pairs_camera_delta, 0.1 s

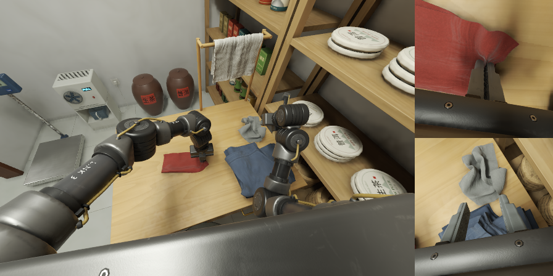R 279 -72 698, 4 1 100, 100 0 -4, 45. L -27 116 816, 0 58 81, 99 -11 7, 3. Base. Head -9 54. Camera 1546, 0 -58 -81

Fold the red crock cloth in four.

R: position x=+0 y=+0 z=+1 | L: position x=-1 y=+3 z=+2 rotation rx=-0.1 ry=-0.3 rz=+0.3 grip=-3 | base forward=+0 left=+0 turn_left=+0.0 | head pan=-0.1 tilt=+0.0
